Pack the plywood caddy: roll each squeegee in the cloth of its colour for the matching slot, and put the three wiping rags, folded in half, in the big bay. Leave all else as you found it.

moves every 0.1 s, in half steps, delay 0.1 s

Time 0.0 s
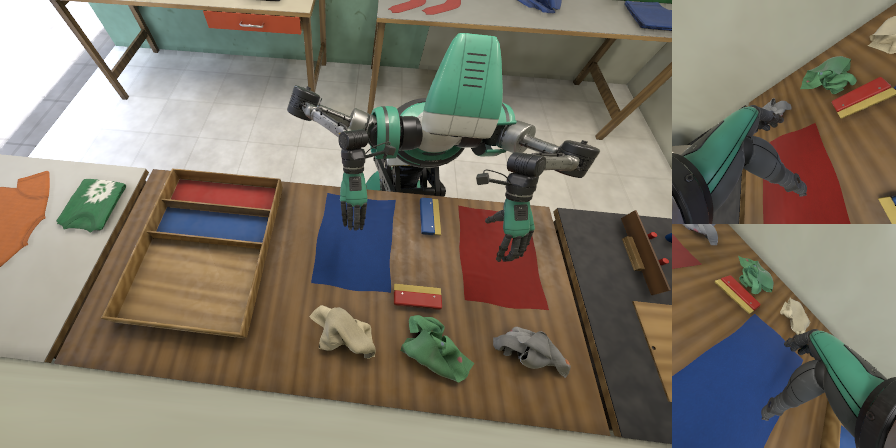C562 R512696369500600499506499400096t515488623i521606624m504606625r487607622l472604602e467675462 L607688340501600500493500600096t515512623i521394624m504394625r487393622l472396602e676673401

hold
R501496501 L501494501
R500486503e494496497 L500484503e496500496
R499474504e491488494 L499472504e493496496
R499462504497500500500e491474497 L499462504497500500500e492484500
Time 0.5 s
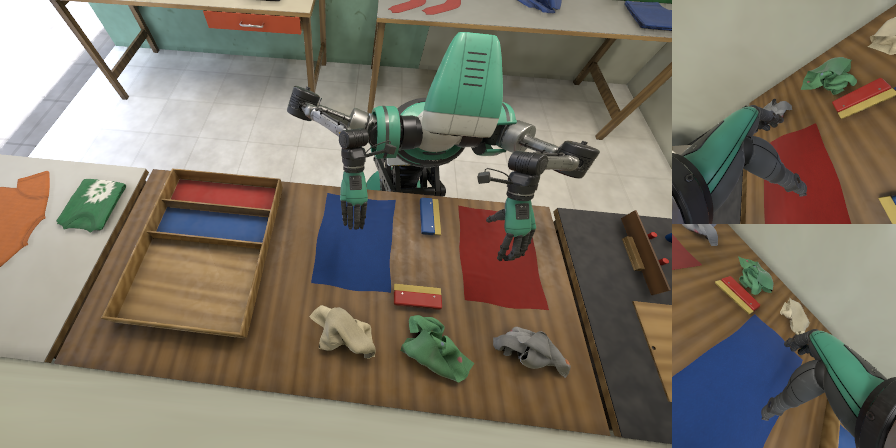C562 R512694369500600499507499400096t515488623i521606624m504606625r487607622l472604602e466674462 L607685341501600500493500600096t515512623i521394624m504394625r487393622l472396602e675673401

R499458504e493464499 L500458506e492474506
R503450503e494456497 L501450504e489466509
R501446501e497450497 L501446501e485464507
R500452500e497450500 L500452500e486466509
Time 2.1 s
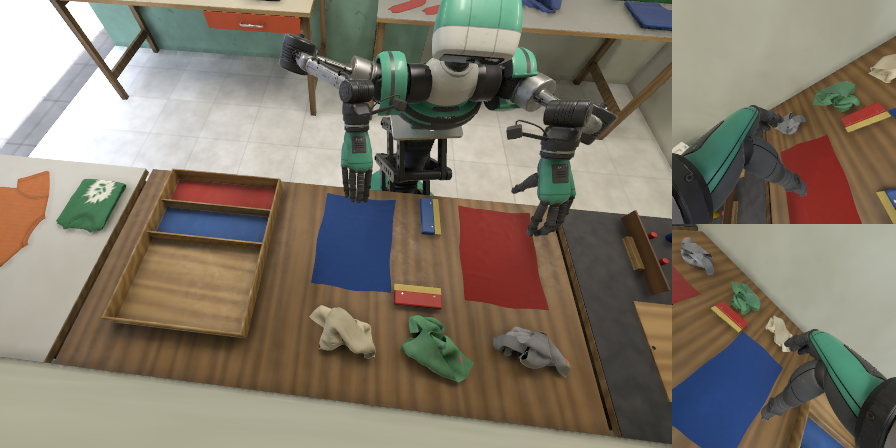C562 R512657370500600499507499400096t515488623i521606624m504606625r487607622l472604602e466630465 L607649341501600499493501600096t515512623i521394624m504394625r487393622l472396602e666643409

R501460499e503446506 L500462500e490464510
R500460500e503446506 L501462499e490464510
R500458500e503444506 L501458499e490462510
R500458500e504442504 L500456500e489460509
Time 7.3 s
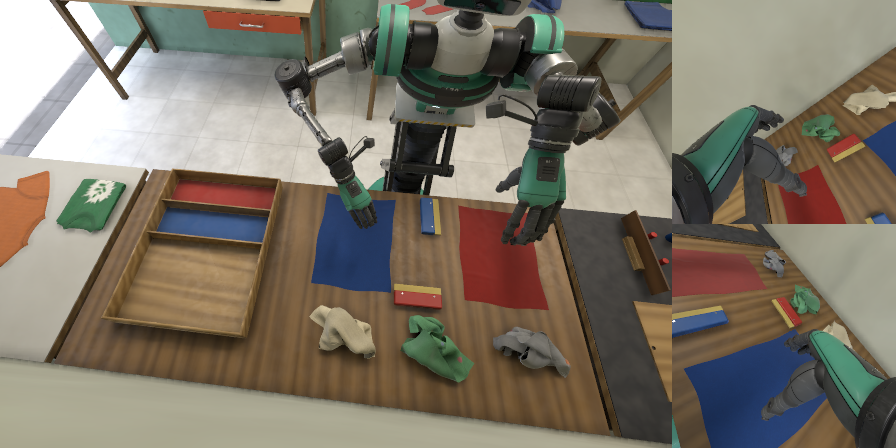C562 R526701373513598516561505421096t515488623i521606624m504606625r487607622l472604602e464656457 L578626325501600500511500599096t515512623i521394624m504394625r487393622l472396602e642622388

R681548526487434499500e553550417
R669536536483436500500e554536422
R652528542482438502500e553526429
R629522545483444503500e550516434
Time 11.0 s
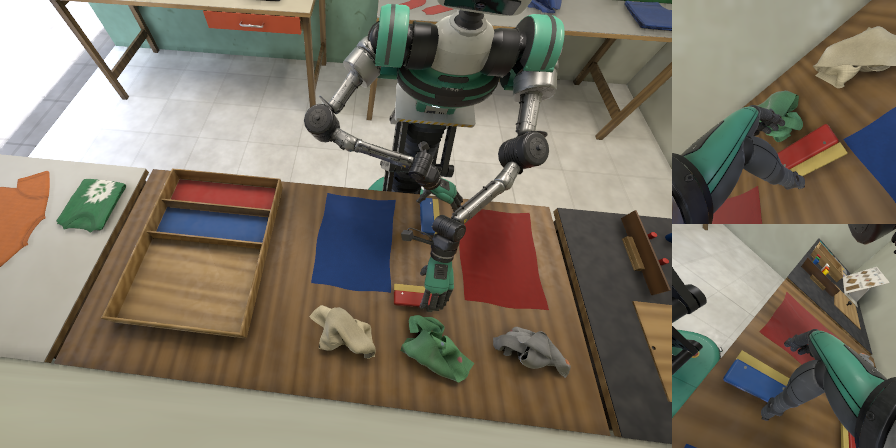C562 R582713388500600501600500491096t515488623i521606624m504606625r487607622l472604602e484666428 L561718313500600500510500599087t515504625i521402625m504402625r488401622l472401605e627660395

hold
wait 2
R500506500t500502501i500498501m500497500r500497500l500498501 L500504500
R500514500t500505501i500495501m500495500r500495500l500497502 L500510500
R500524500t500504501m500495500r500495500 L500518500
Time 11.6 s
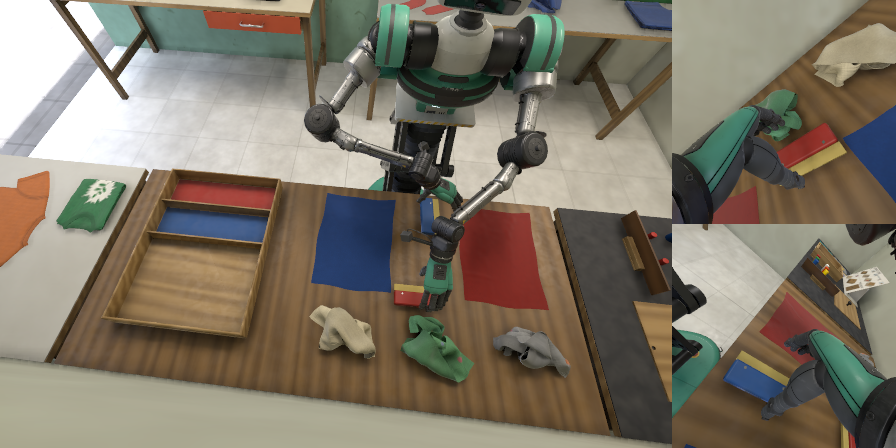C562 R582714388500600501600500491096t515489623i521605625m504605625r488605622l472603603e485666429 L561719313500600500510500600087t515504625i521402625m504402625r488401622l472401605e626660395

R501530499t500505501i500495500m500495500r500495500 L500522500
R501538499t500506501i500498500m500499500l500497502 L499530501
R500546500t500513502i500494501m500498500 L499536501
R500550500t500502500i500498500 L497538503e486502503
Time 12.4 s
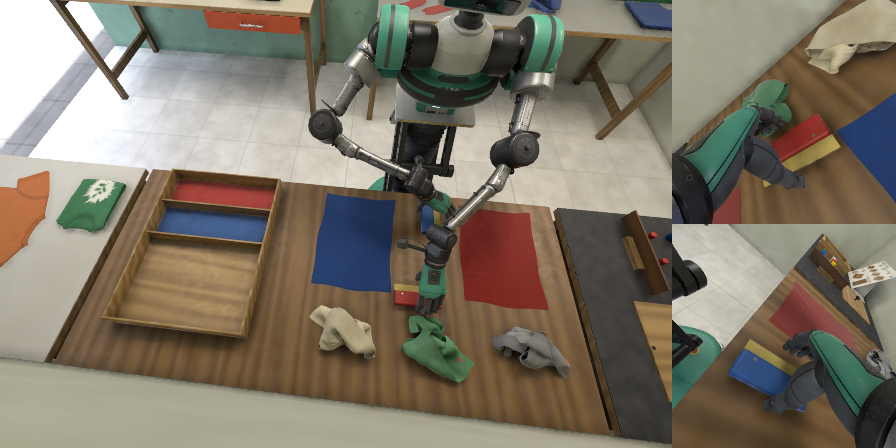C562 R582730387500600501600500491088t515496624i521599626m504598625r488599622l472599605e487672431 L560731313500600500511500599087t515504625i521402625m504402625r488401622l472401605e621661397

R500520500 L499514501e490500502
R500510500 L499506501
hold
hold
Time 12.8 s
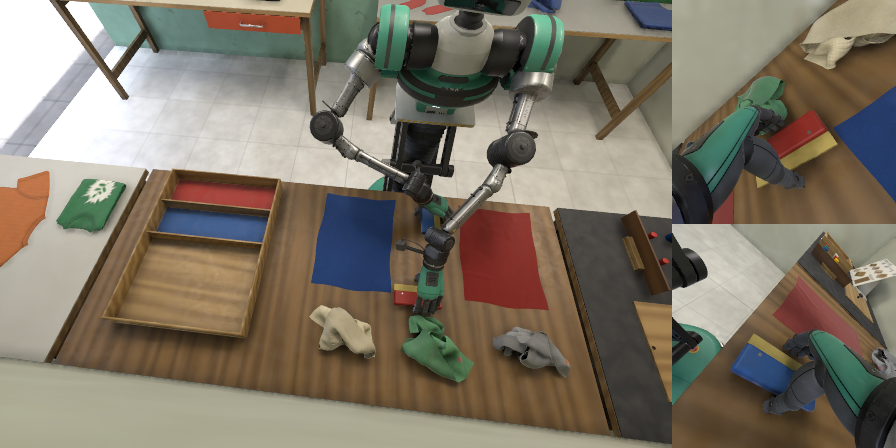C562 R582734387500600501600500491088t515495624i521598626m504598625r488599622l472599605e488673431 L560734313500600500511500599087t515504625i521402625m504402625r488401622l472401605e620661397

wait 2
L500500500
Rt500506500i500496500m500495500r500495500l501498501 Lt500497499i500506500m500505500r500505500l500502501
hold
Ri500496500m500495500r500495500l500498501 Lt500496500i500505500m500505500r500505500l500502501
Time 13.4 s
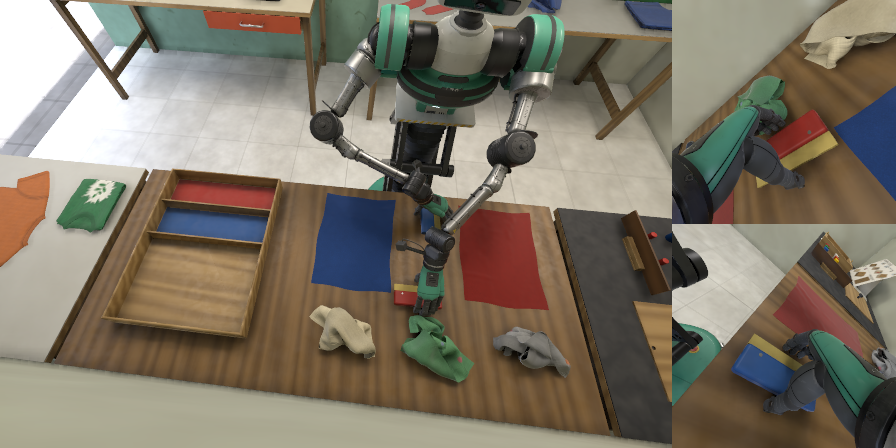C562 R582734387500600501600500491080t515500624i521595626m504595625r488595622l472598606e488673431 L560734313500600500511500599081t515501624i521407625m504405625r488405622l472402606e620661397

Rt500505500i500496500m500495500r500495500l500496502 Lt500494500i500506500m500505500r500505500l500503501
Rt500506500i500496500m500495500r500495500 Lt500494500i500506500m500505500r500505500
Ri500496500m500495500r500495500l500496502 Li500506500m500505500r500505500l500502501
Rt500505500i500496500m500495500r500495500l500496502 Lt500495500i500501500m500505500r500505500l500504502
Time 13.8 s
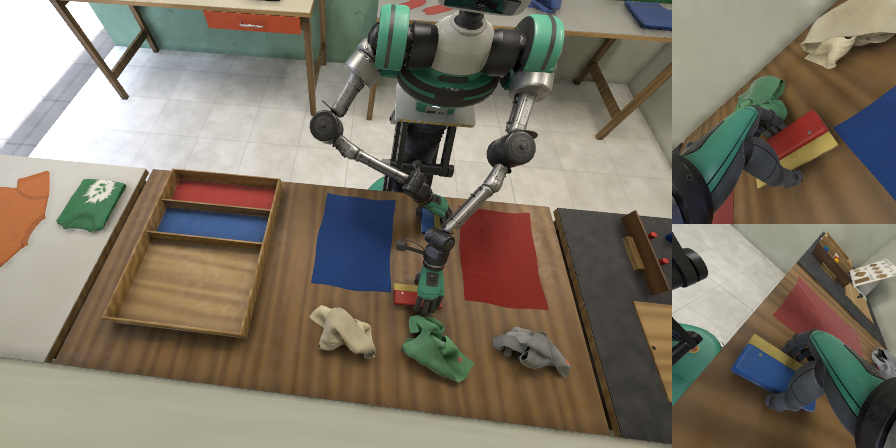C562 R582734387500600501600500491069t515506624i521591626m504589625r488590622l472593608e488673431 L560734313500600500511500599069t515495624i521413625m504411625r488410622l472405607e620661397

Rt500505500i500496500m500495500r500495500l500496501 Lt500495500i500499500m500505500r500505500l501509502
Rt499500500i500496500m499500500r500495500l500496501 Lt500499500m500505500r500505500l501504501
Ri500496500m500501500r500501500l500496500 Lt500497500i500502500m500501500r500505500l500504501
Ri500501500r500501500l500499499 Lt500491500i500506500m500501500r500501500l500504500
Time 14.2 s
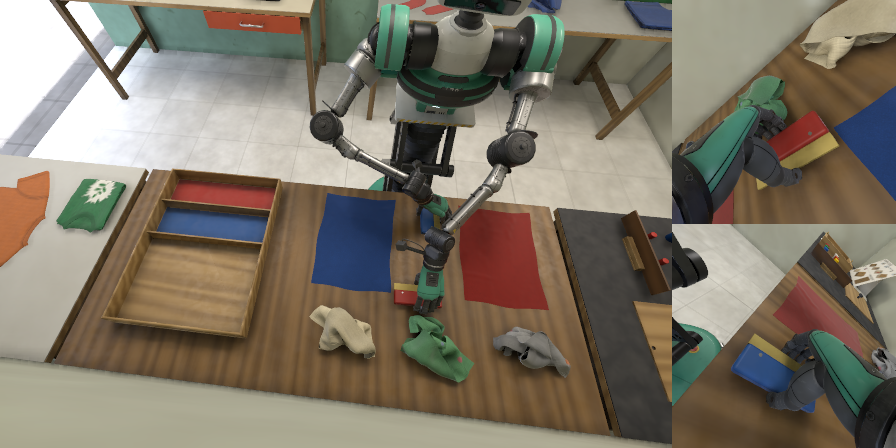C562 R582734387500600501600500491067t515505624i521587626m504588625r488586622l473585610e488673431 L560734313500600500511500599066t516495624i521412625m504414625r488415622l473411609e620661397

Rt500507500i500499500m500498500r500499500l499499499 Lt500484500i500508500m500502500r500501500
Rt501513500i500497500m500496500r500499500l499501498 Lt500483499i500507500m500503499
Rt501517500i500493500m500495500r500498500 Li500509500m500505499l500502500
Rt501515499i500493500
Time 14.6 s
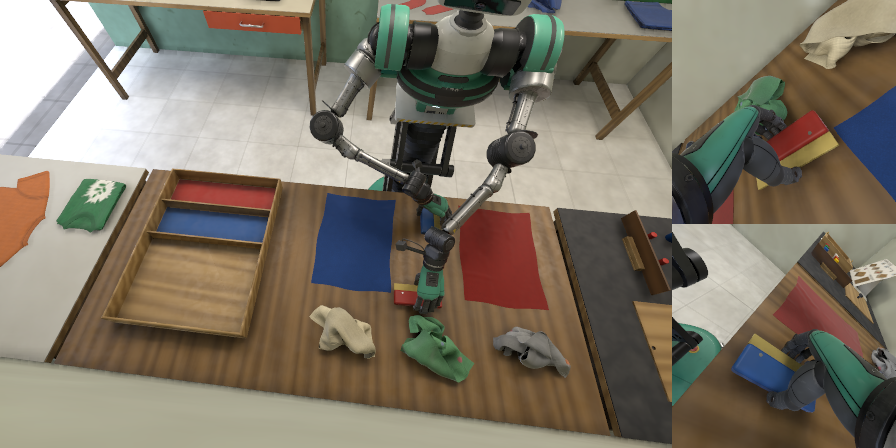C562 R582734387500600501600500491064t515508624i521587626m504587626r487587622l473583610e488673431 L560734313500600500511500599063t516492624i521414625m504414625r488414622l473417609e620661397

Ri500492500m500494499r500497500l500501499 Lt499485499
Rt500514499
hold
Rt499514499
R500494500 L500494500
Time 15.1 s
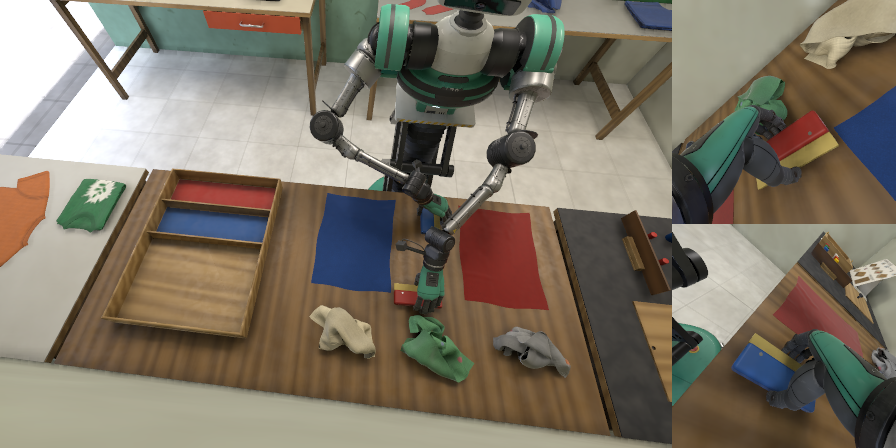C562 R582734387500600501600500491063t516508624i521587626m504587625r487587622l473584609e488673431 L560734313500600500511500599063t515492624i521414625m504414625r488414622l473418609e620661397

R500484500 L501484501
R497472497499502501500 L503472503e527488487
R494462497499504501500 L506464506t502486499i500510500m500506500r500502500l500504500
R491462497500508500500 L510462507
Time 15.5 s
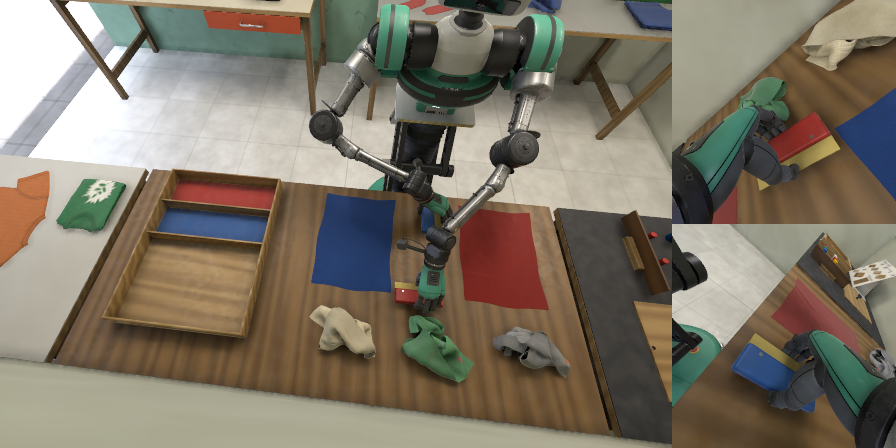C562 R581730387500600500599500490063t515508624i521587626m504587625r487587622l473584609e487671431 L561730314500600500511500599056t514487624i521417625m504416625r488416622l473418609e624659395

R487470496500518500500 L517468511
R483478495500524500500 L523474514
R476482493500526500500 L529480517t501485498i499508499r500502500
R470484493500526500500 L533484521
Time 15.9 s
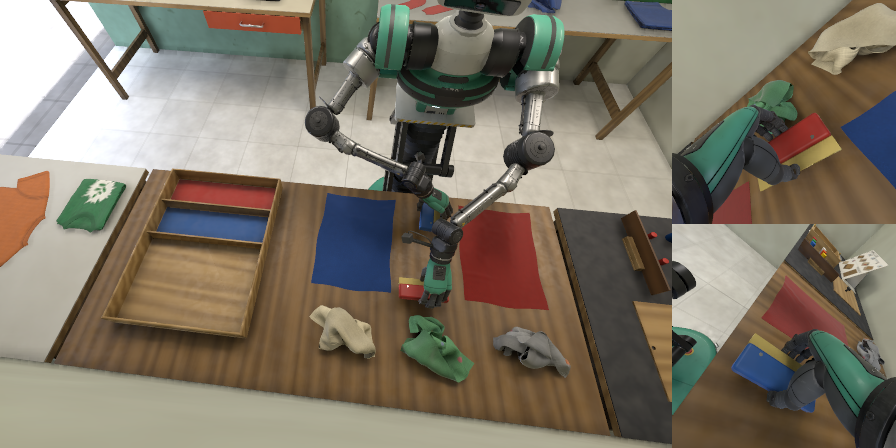C562 R578725386500600500597500477063t515508624i521587626m504587625r487587622l473584609e483669434 L564725316500600500511500599055t515488625i521418626m504418625r488417622l473421609e634659393

R466486492500526500500 L538486524
R465488491500526500500t498514499 L543486525
R462488491500528500500 L547486526
R459490491500528500500 L550488526
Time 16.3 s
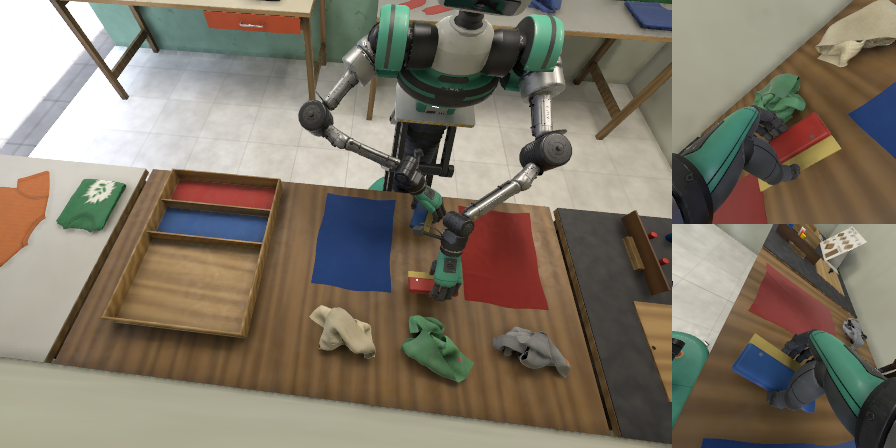C562 R571722384500600500591500459063t515508624i521587626m504587625r487587622l473584609e477668439 L572722321500600500511500599055t515488625i521418626m504418625r488417622l473421609e647659394

R456490491500526500500 L551490528e564494509
R452492489500526500500 L553492529e564492512
R452492489500526500500 L556492529e564492515
R453496491501526501500 L556494529
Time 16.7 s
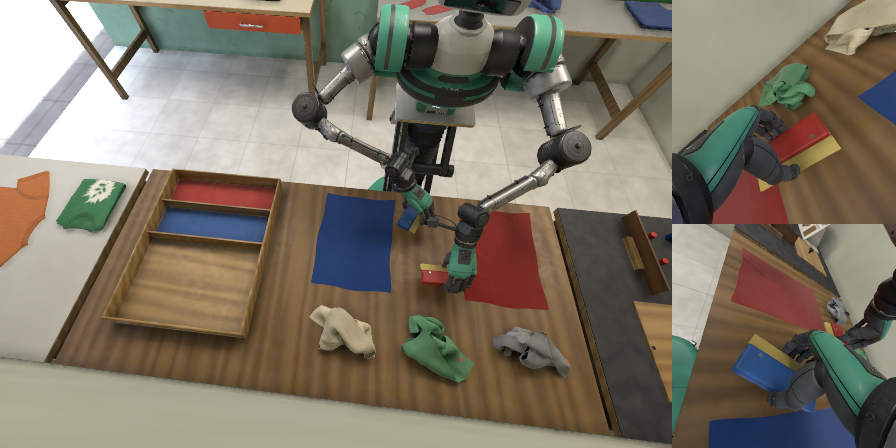C562 R562720382501600500582499442063t514508624i521586626m504587625r487587622l473584609e472665445 L583720326500600500511500599055t515488625i521418626m504418625r488417622l473421609e660658396

R455494489501526501500 L554496530500502500500
R456496488499528501500 L553496529
R456498488499528501500 L551496528
R457498489500526500500 L548498528
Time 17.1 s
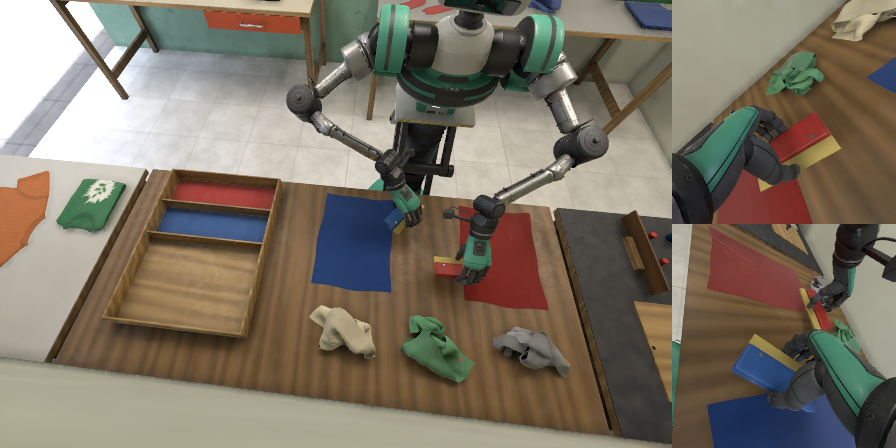C562 R553720379500600500569500428063t514508624i521586626m504587625r487587622l473584609e469662449 L594720332500600500512500599055t515488625i521418626m504418625r488417622l473421609e672657401

R459498491500526500500 L548498528
R457500489500526500500 L550500529
R456500491501526501500 L553500529
R455502489501526501500 L554502530e547484529
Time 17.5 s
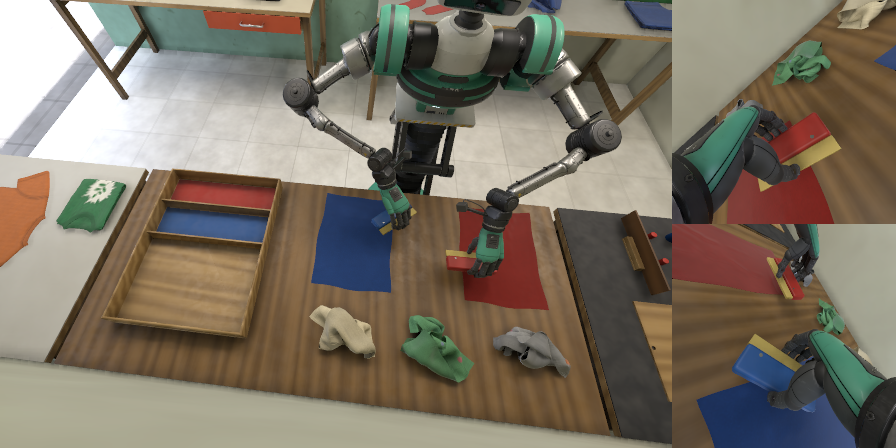C562 R544720377501600500554500416063t514508624i521586626m504587625r487587622l473584609e466660454 L604720338500600500512500599055t515488625i521418626m504418625r488417622l473421609e682656407

R455502489499528501500 L554502530e546482531
R453504488499528501500 L554504530e544484535
R453504488500526500500 L554506530t500485498i500508499e542484538
R453506488500526500500 L554506530
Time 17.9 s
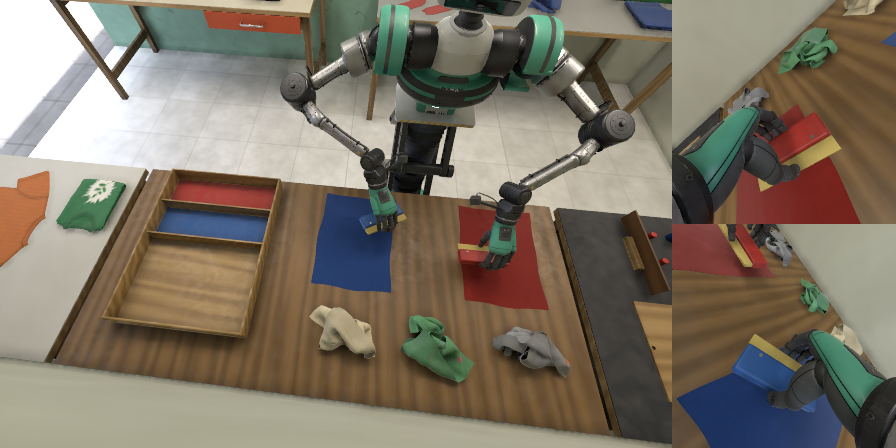C562 R534720375500600500537500407063t514508624i521586626m504587625r487587622l473584609e464658457 L616720344500600500512500599055t515488625i521418626m504418625r488417622l473421609e692653414

R455510489500526500500 L553508532
R455510489500526503500 L551510530
R457510489500528503500 L548512528
R462512491500528500500 L546512525
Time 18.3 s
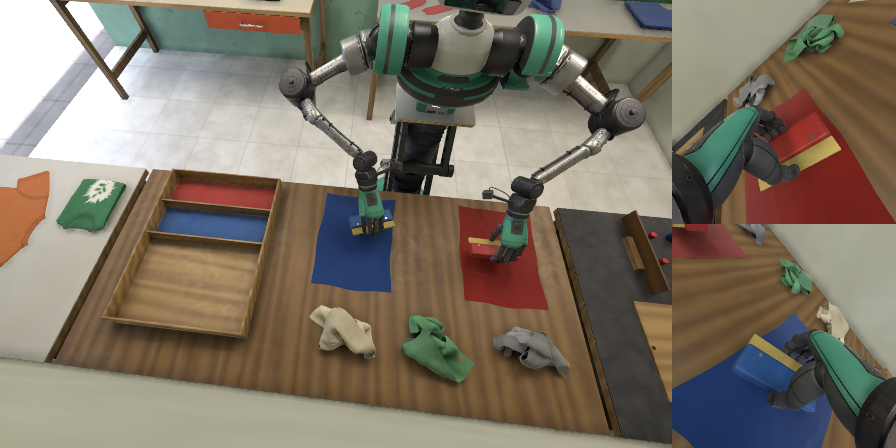C562 R525722373500600500519500402063t514508624i521586626m504587625r487587622l473584609e464658459 L626722350500600500512500599055t514488625i521418625m504418625r488417622l473421609e699650422

R465514491500526500500 L541512524
R467514491500526500500 L537514522
R473516493500526500500e503506497 L530516518
R480520495500522500500e504508496 L523522514
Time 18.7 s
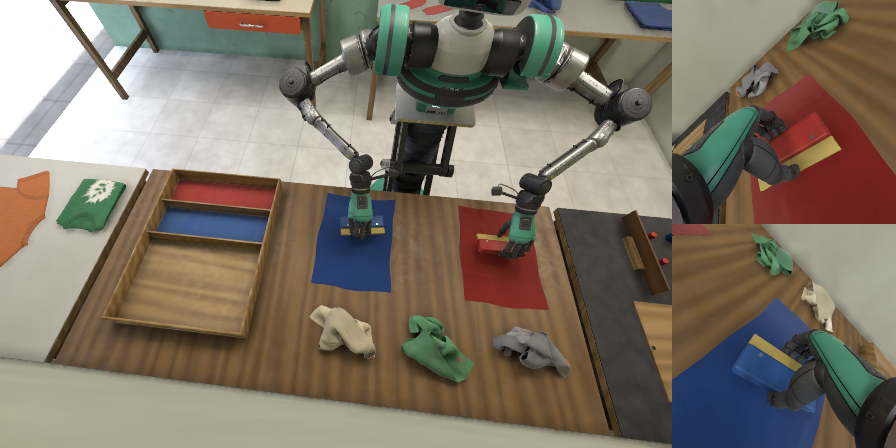C562 R518726371500600500500500400063t514508624i521586626m504587625r487587622l473584609e464659460 L635725355500600500511500599055t514488625i521418625m504418625r488417622l473421609e703647428

R486528497499516501500e507512496 L516530510
R491532497500510500500 L511532506
R494530500 L507528504
R497520500500502500500 L503520503
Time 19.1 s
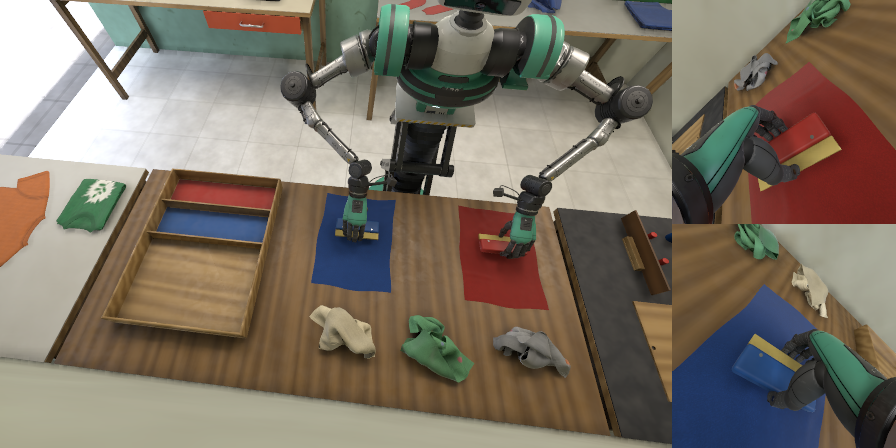C562 R515731370501600500489500401063t514508624i521586626m504587625r487587622l473584609e465661459 L638731357500600500512500599055t514488625i521418625m504418625r488417622l473421609e703649429

Rt500515499m501495500 L501508501499500499500
hold
hold
hold
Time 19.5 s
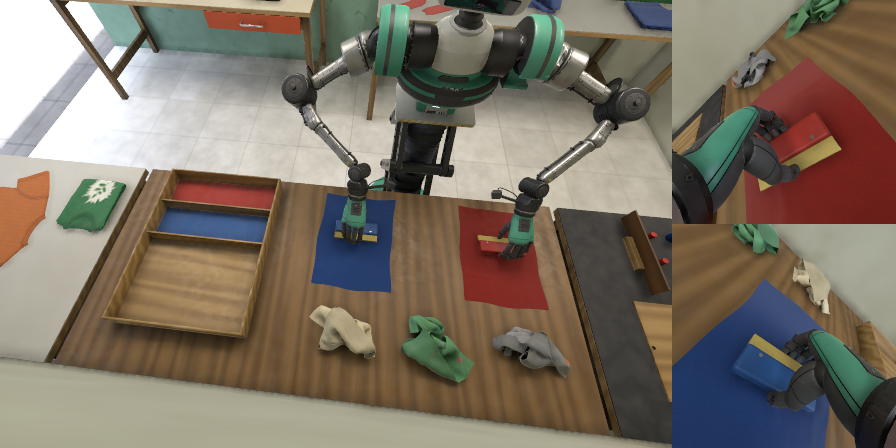C562 R515733370500600500489500401064t514508624i521587626m504587626r487587622l473584609e465662459 L638733357500600500512500599055t514488625i521418625m504418625r488417622l473421609e703649429

Rt500507500i500496500m500497500r500499500 L500500500t500492500i500504500m500502500r500501500
Rt499500500i499500500m499500500r500499500 Lt500501500i500501500m500501500r500501500
Rt500499500i500501500m500501500r500501500l500501500 Li500499500m500499500r500499500l500499500
Rt500499500i500502500m500502500r500502500l500502500 Lt500502500i500498500m500498500r500498500l500498500
R500500500t500499500i500503500m501503500r500503500l500503500 Lt500502500i500497500m500497500r500496500l500497500
Rt500498500i500503500m500503500r500504500 Lt500503500i500497500m500496500r500496500l500496500
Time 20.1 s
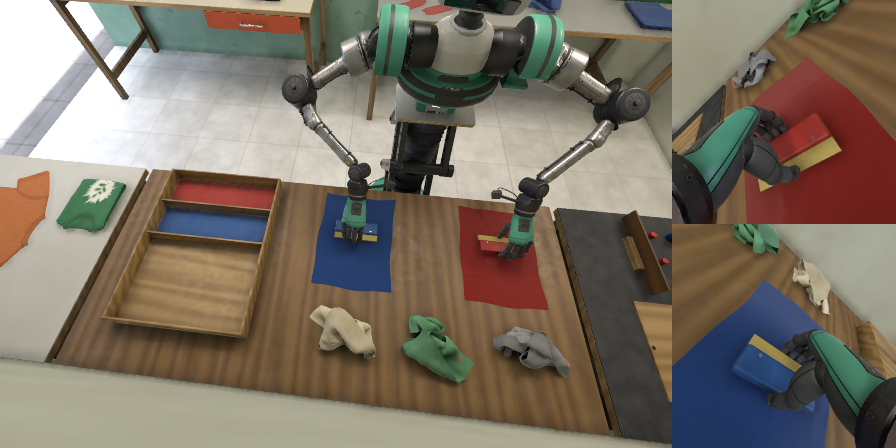C562 R514733370500600500489500401068t514506624i521589626m504589626r487589622l472586609e465662459 L638733357500600500512500599058t514490625i521416625m504416625r488416622l473420609e703649429

Rt500490500i500508500m500508500r500508500l500509498 Lt500510500i500492500m500492500r500492500l500489499
Rt501489500i500509500m500508500r500509500l500512497 Lt501517499i500487500m500487500r500488500l500485497
Rt501492500i500506500 Lt501519498i500488500r500489500l500487496
Rl500505498 Lt501510499
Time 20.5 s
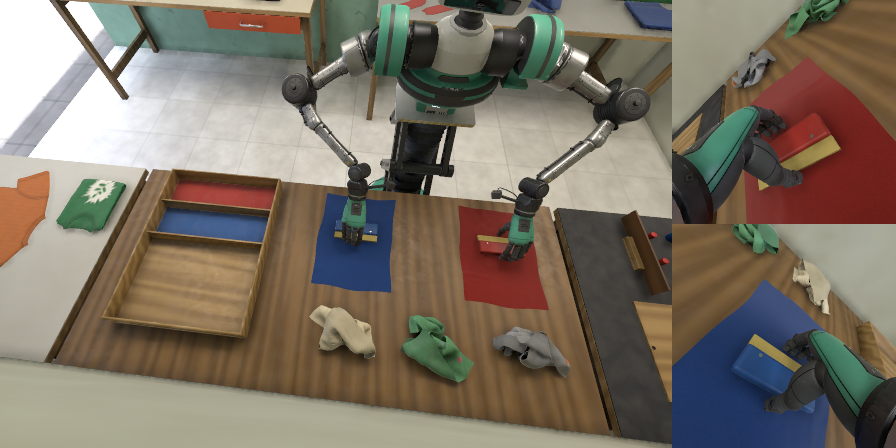C562 R514733370500600500489500401087t515495624i521598626m504597626r487598622l472597606e465662459 L638733357500600500512500599086t515505624i521404626m504404625r487404622l473405607e703649429

Lt500501500l500497499
Lt500496501l499498499
hold
hold
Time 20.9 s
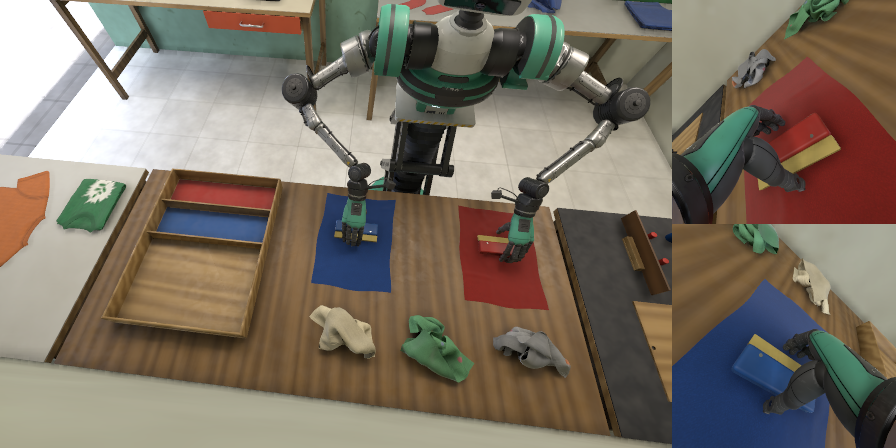C562 R514733370500600500489500401088t515495624i521598626m504598626r487599622l472599605e465662459 L638733357500600500512500599089t515506624i521402625m504402625r487402622l473403606e703649429

R500488500 L500488500
R500474500 L499476501
R500460500 L500462500
R501456501 L499454501
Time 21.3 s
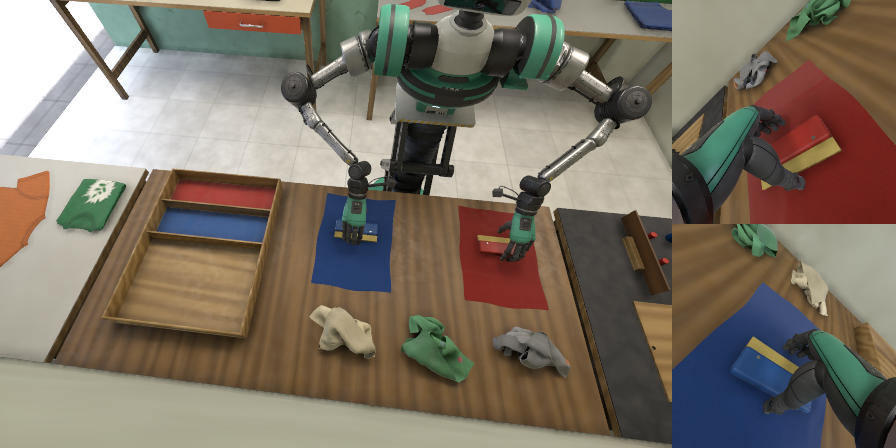C562 R514729370500600500489500401088t515495624i521598626m504598626r487599622l472599605e465660460 L638729357500600500511500599088t515505624i521402625m504402625r487402622l473405607e704648430

R516450507 L486448509
R530448512 L468448519
R551452522 L448454530
R567458529 L434458536
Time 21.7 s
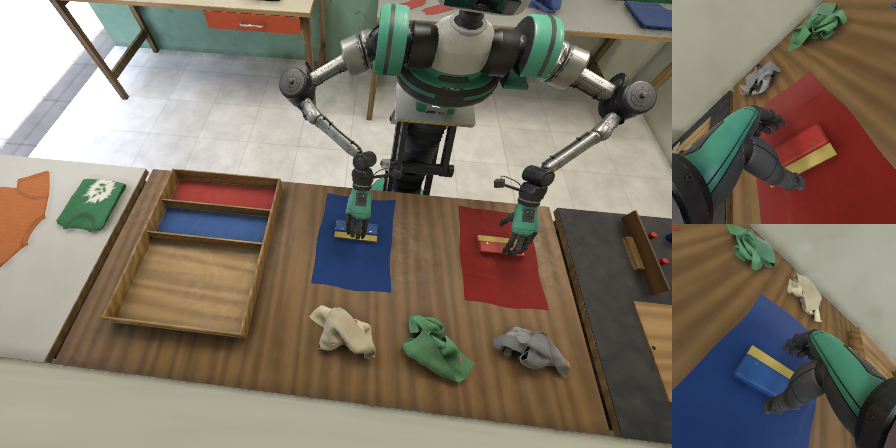C562 R520719372500600500488500401088t515495624i521598626m504598626r487599622l472599605e464659459 L632719360500600500511500599088t515505624i521402625m504402625r487402622l473405607e704646430

R571468530 L430470541e481512471
R570478529 L430478541e478512465
R565484527 L433486540
R564488529 L434488542
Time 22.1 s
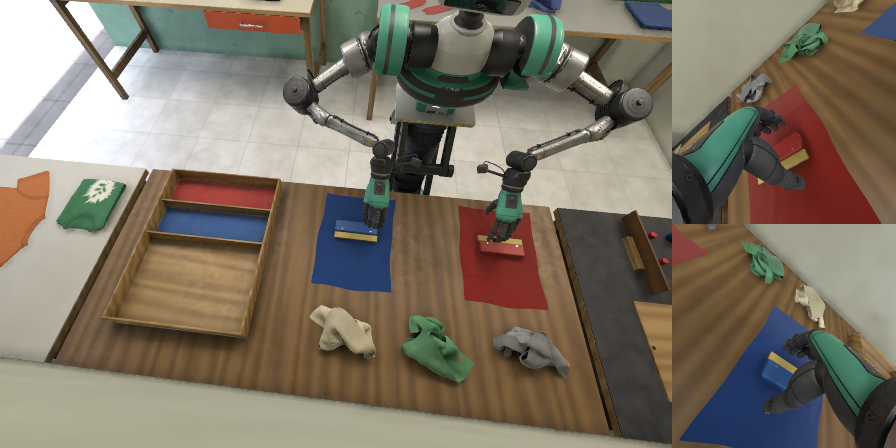C562 R535714378500600500488500401088t515495624i521598626m504598626r487599622l472599605e468664455 L618714369500600499511501599088t515505624i521402625m504402625r487402622l473405607e700649423

R563490530e527528473 L435490543
R560492530e529528473 L437492545
R553494526e529526476 L444496540
R546496522 L451498533
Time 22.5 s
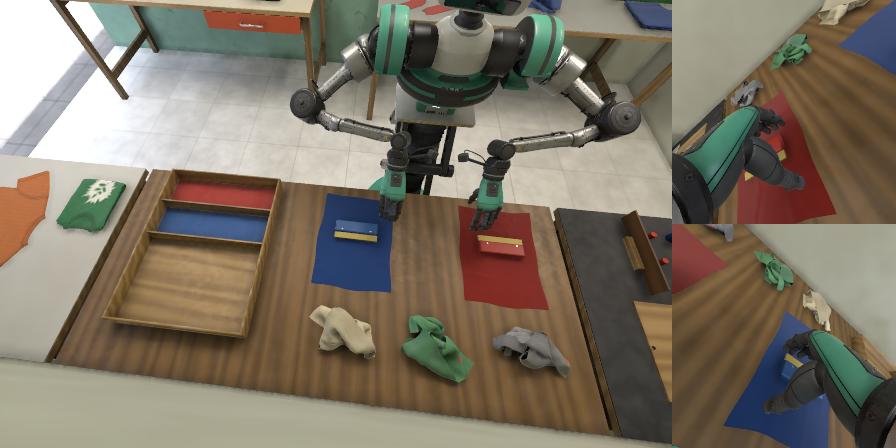C562 R547712384500600500488500401088t515495624i521598626m504598626r487599622l472599605e473670449 L605712377500600499511501599088t515505624i521402625m504402625r487402622l473405607e693654416

R534498517 L464500526
R524500512 L473500519
R513500507 L487498510
hold
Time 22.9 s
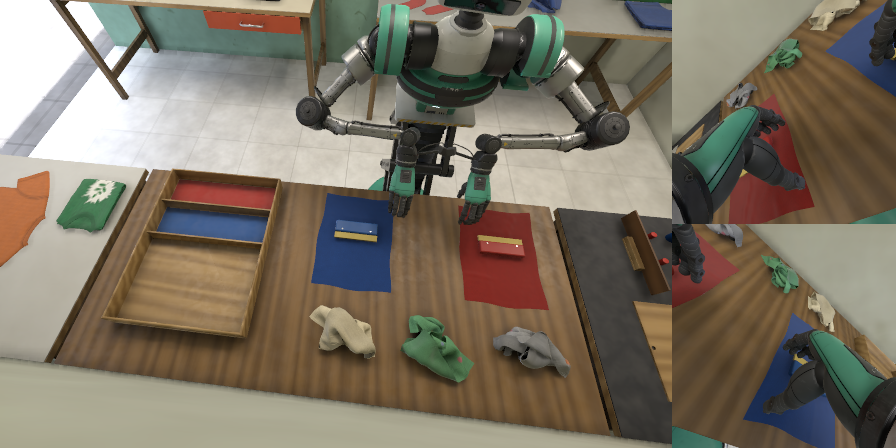C562 R552712387500600500489500401088t515495624i521598626m504598626r487599622l472599605e477673447 L600712382500600499511500599088t515505624i521402625m504402625r487402622l473405607e688658413

L500500500
R500500500
hold
B500504500
B498512500
B497522500
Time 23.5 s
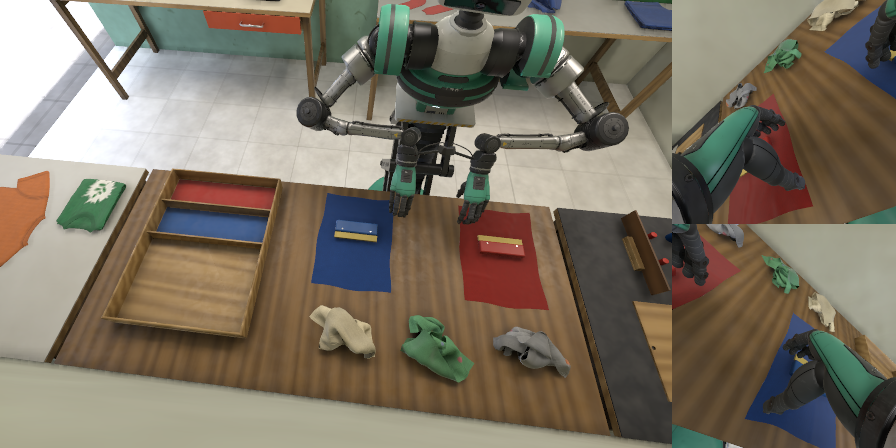C562 R553712387501600500489500401088t515495624i521598626m504598626r487599622l472599605e479673447 L600712381500600500512500599088t515505624i521402625m504402625r487402622l473405607e690658413

B495531500
B494538500
B493544500
B493549500
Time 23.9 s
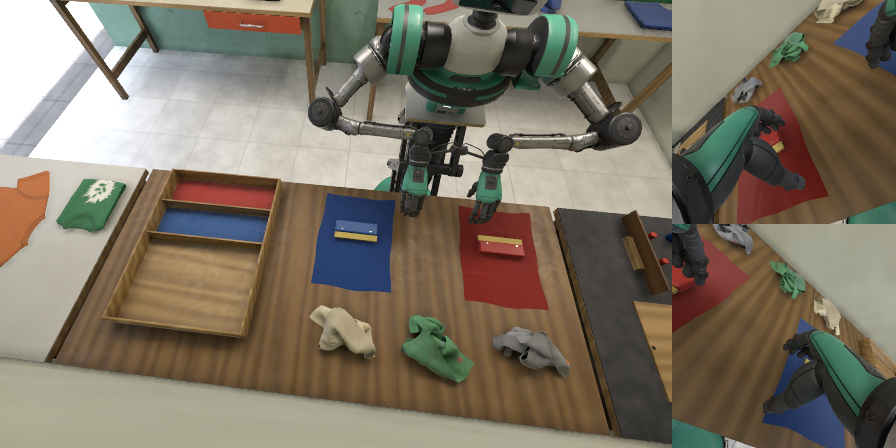C562 R566712387500600500489500401088t515495624i521598626m504598626r487599622l472599605e494673448 L614712382500600500511500599088t515505624i521402625m504402625r487402622l473405607e705658414

B493553500
B492554500
B492555500
B492554500
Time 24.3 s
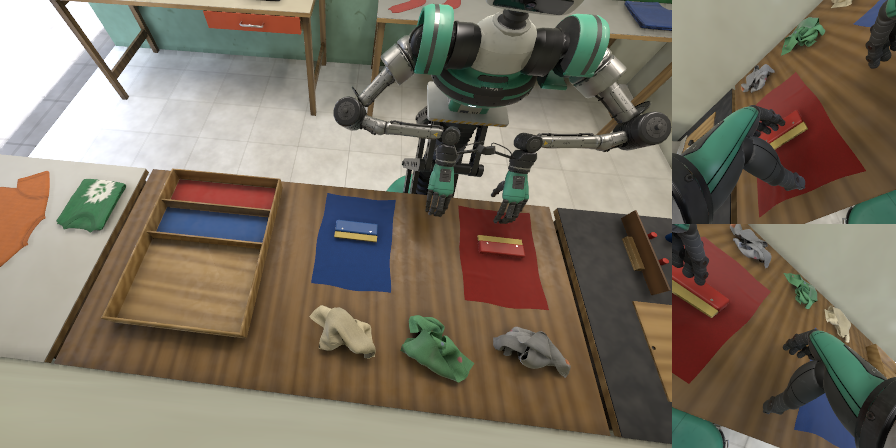C562 R588712388500600500489500401088t515495624i521598626m504598626r487599622l472599605e516673448 L636712382500600500511500599088t515505624i521402625m504402625r487402622l473405607e727658414

L499498501 B492551499
B493546499
B494540500
B495533500
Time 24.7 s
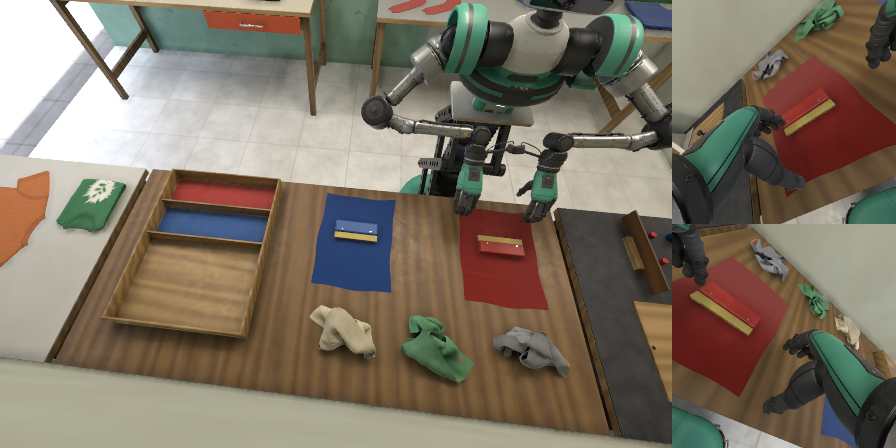C562 R609712389500600500488500401088t515495624i521598626m504598626r487599622l472599605e535673449 L657712383500600500512500599088t515505624i521402625m504402625r487402622l473405607e747658415

B496525500
B498517500
hold
hold
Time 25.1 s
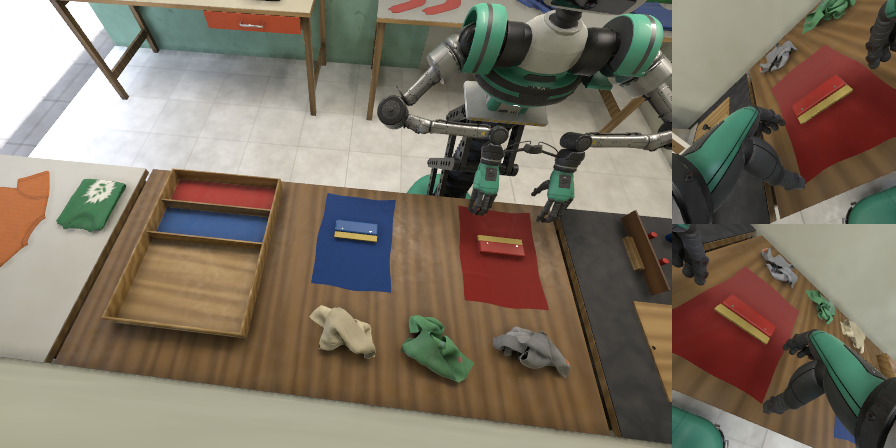C562 R619712389500600500488500401088t515495624i521598626m504598626r487599622l472599605e543673449 L666712384500600500512501599088t515505624i521402625m504402625r487402622l473405607e755658415

hold
hold
hold
hold
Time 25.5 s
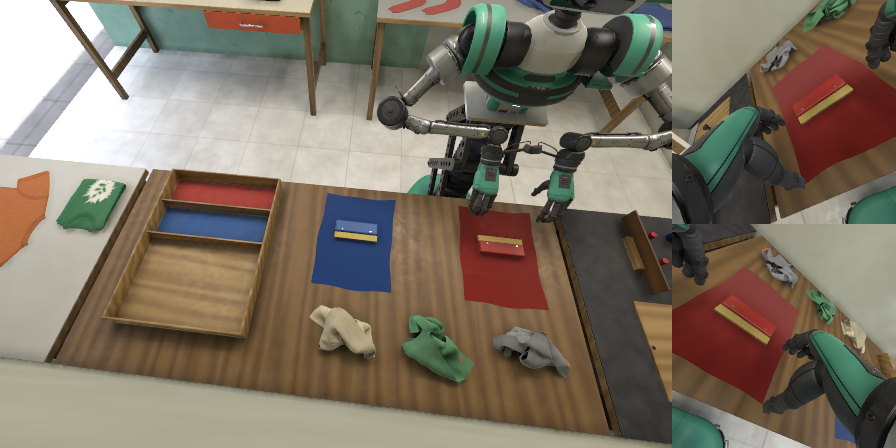C562 R618712389500600500488500401088t515495624i521598626m504598626r487599622l472599605e543673449 L665712383500600500512500599088t515505624i521402625m504402625r487402622l473405607e754658415

hold
hold
hold
R500504500t500505500i500496500m500496500r500496500l500496502 L500504500500502500500t500495500i500505500m500505500r500504500l500506502
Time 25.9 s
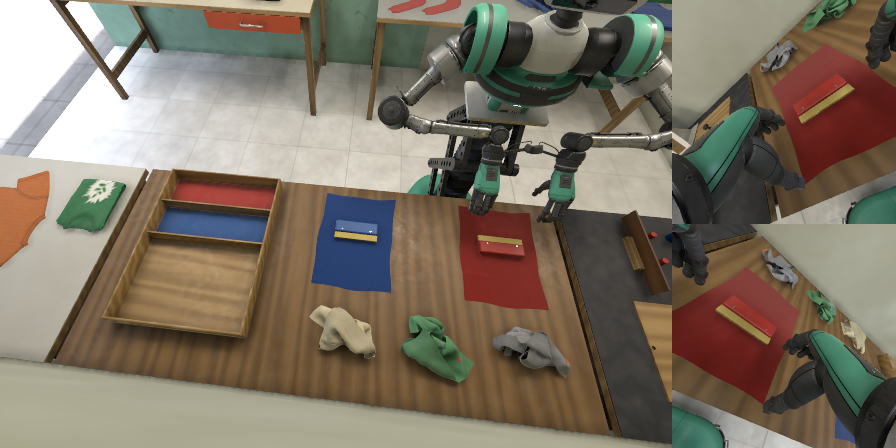C562 R618712389500600500488500401088t515495624i521598626m504598626r487599622l472599605e543673449 L666712383500600500512500599088t515505624i521402625m504402625r487402622l473405607e754658415

R500508500500496497500t500510500i500491500m500490500r500490500l500491504 L501508501500502503500t500489500i500511500m500511500r500510500l500512502
R500512500500494497500t500511500i500490500m500489500r500489500l500490504 L503514503500504503500t500488500i500512500m500512500r500511500l500513502
R499516501500494497500t500511500i500490500m500489500r500489500l500489502 L503516503501506504500t500489500i500511500m500512500r500511500l499510500
R499524501500492494500t500511500i500490500m500488500r500488500l500488501 L501522501501508504500t500489500i500512500m500512500r500512500l499503500
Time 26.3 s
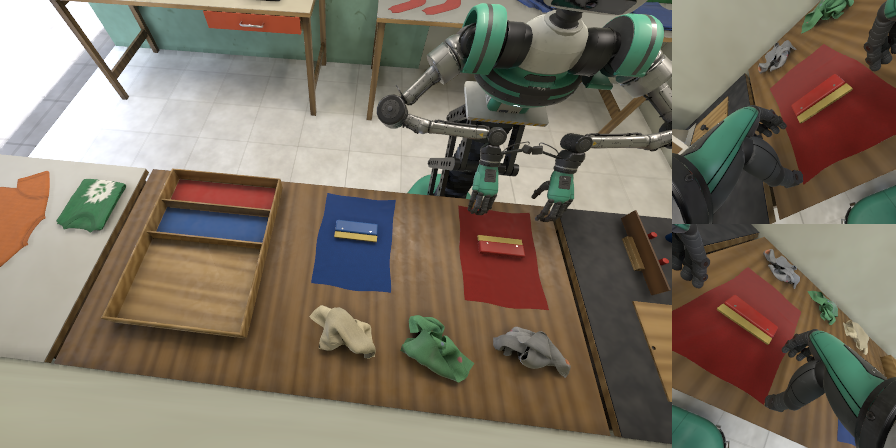C562 R618714389502600500491500400068t515505625i521588626m504588626r487589622l472590609e542673451 L666714384499600500514500599066t515494624i521413625m504413625r488412622l473418610e756658417

R499528501498490493500t500511500i500490500m500490500r500489500 L503526500502510507500t500499500i500501500m500501500r500507500l500498500
R500528500498490493500t500503500i500496500m500495500r500495500l500497499 L504530501502510507500t500496500i500502500m500501500r500506500l500501500
R500528500500490494500t500502500i500496500m500497500r500497500l500499500 L503530503502510507500t499500500i500503500m500503500r500502500l500501500
R500528500500490494500t500499500 L501530501500510506500t500496500r500503500l500503500
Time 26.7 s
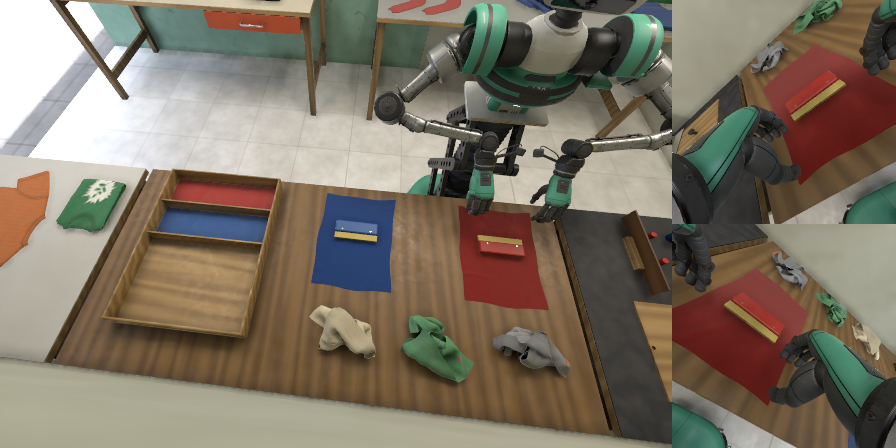C562 R618720389506600500498500400049t515515625i521579626m504578626r487578622l472580609e540672455 L666720384494600502521500598055t515488625i521418626m504418625r488421622l472420610e759658420

R500530500500492494500t500504499i500496499m500498499 L501528499500508506500t500495500i500504500l500501500
R500530500t500502500i500499500m500500499 L500528500t500498500i500501500m500501500
R500530500t500503500i500498500m500499500 L500530503t500493499i500504499m500502499
R501530501t500501500i500501500m500501500 L499532501t500498500i500501500m500501500
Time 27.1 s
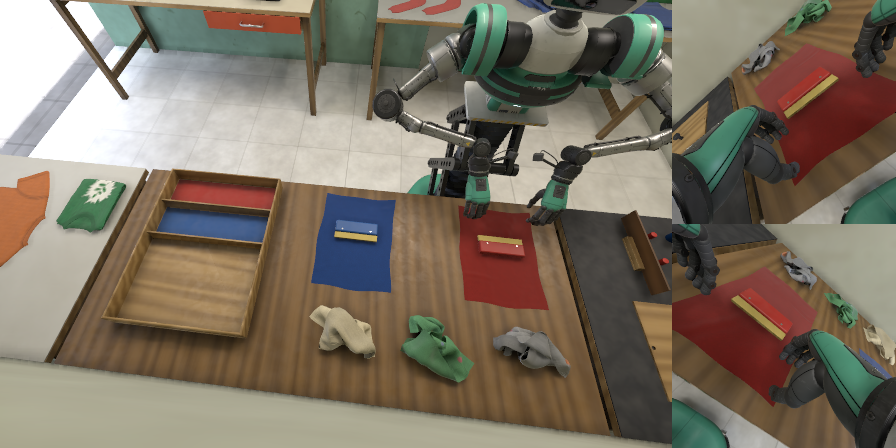C562 R618726389509600500502500400044t515517624i521576625m504576625r487577622l472579610e539672457 L666726384491600502525500597046t515484625i521423626m504423625r488423622l472421609e759659422

R501530501 L499530501t500499500
R503526500 L499526499
R501520499 L499520499
R501516501 L500516500
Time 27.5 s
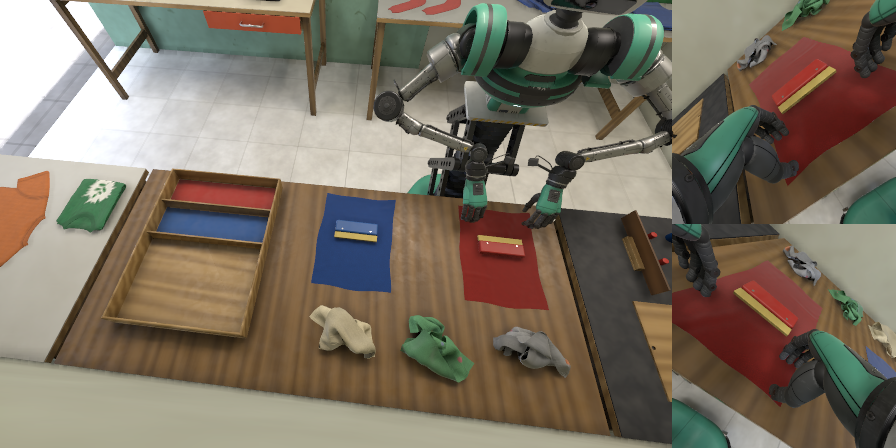C562 R619732389509600500502500400044t515518624i521576625m504577625r487577622l472579610e540674457 L666731384491600502525500597043t515482624i521424626m504424625r488423622l472421609e758662422

R501512501 L499512501e496500496
hold
hold
hold
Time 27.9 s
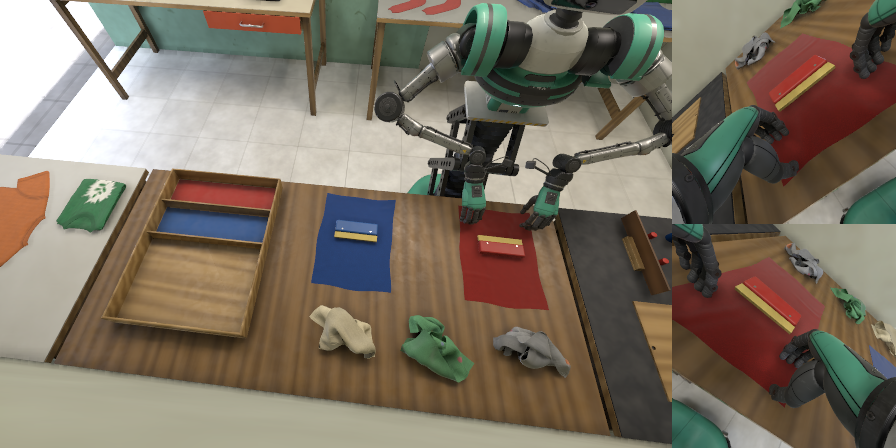C562 R619734389509600500502500400044t515518624i521576625m504577625r487577622l472579610e541675458 L666734384491600502525500597044t515482624i521424626m504424625r488423622l472421609e758662422

R500502500 L500502500
R500506500 L500506500
R500508500 L500508500
R500506500 L500506500
hold
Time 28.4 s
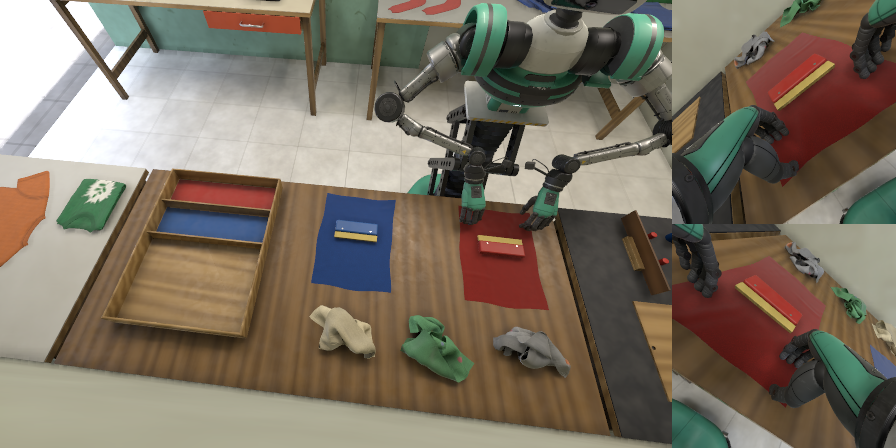C562 R619735389509600500502500400044t515518624i521576625m504576625r487577622l472579610e541675458 L666735384491600502525500597044t515482624i521424626m504424625r488423622l472421609e757662422

Rm499500501
L500500500
R499504501
hold
L500502500
L500506500
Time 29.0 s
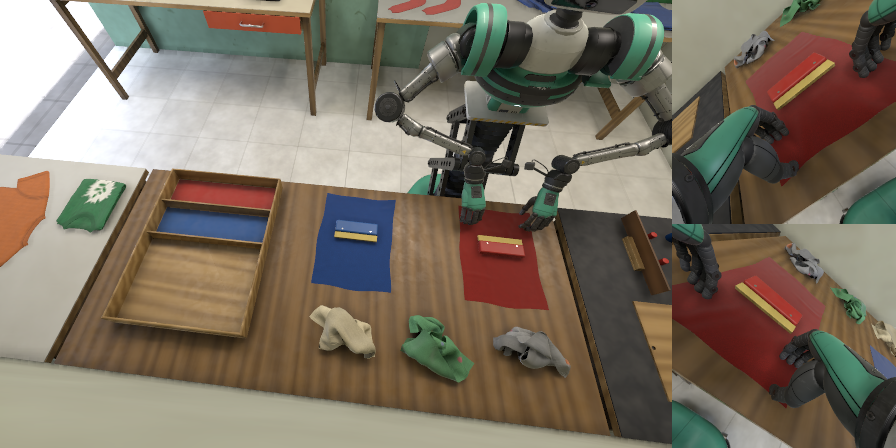C562 R619735389509600499502499400044t515518624i521576625m504576625r487577622l472579610e541675458 L666735384491600502525500597044t515482624i521424626m504424625r488423622l472421609e757662422

Rm500501501
Lm500499500
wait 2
Rt500505500i500495500m500496501r500495500l500496500 Lt500495500i500506500m500504501r500505500l500504500
R499504499500500500500 L500502497499500499500
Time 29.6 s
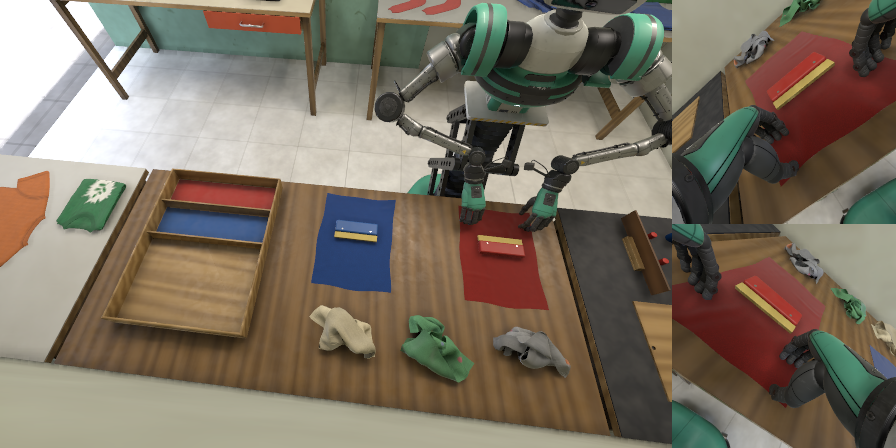C562 R619735389509600499502499400043t515518624i521576625m504576625r487576622l472578610e541675458 L666736384491600502525500597042t515482624i521425626m504424625r488424622l472422609e757663422

R499504499499500499500m500495500r500494500 L500502497497500500500t500495500i500506500m500504500r500505500
Rt500504500i500495500m500495500r500494500l500496500 Lt500496500i500506500m500505500r500506500l500504500
R500504500500500500500i500495500m500495500r500494500l500496500 L501502499499500501500t500496500i500506500m500505500r500506500l500504500
R500504497t499504500m500495500r500494500l501496500 L500502497t500496500i500506500m500505500r500506500l500504500
